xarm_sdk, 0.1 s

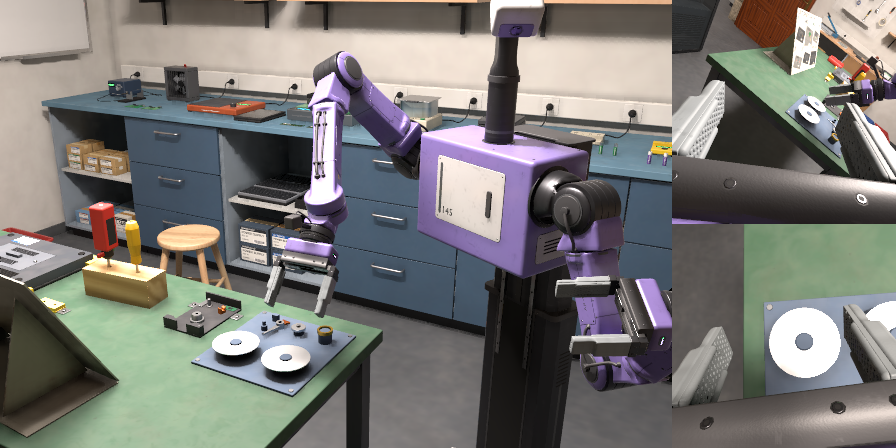R 557 -3 135, 57 36 -74, 55 -84 1, 94. L 368 456 257, 78 -62 -7, -56 -75 36, 94. Base. Camera 1106 973 698, -52 -79 -34, -84 55 0
right.set_servo_cartesian([557.3, -3.5, 135.1, 178.9, -42.6, 33.9])
right.set_gripper_position(850)
left.set_servo_cartesian([367.5, 456.5, 257.1, 100.9, -68.4, 41.4])
left.set_gripper_position(850)
base.move(0.0, 0.0, 0.0)

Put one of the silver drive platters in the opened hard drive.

right.set_servo_cartesian([567.3, -9.5, 123.2, 178.5, -43.8, 15.2])
left.set_servo_cartesian([367.6, 456.3, 257.2, 100.9, -68.4, 41.4])
